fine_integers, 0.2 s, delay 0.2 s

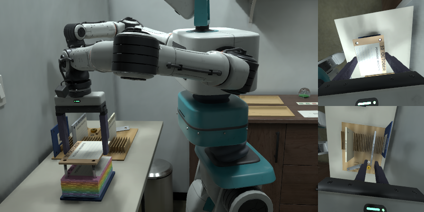R 477 -226 165, -1 3 -100, 96 -28 -1, 26. L 447 126 117, -1 0 -100, 97 -26 -1, 104. Base. Camera 360 1019 505, -14 -95 -29, -99 15 -3
47667,-22581,16497,-24889,-18744,-165,2636,44684,12625,11730,-24866,-19021,118,10418,0,0,0

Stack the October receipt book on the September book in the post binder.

47672,-23353,14021,-24961,-19142,-35,2636,44779,12596,11667,-24831,-19086,88,10029,-8,0,0
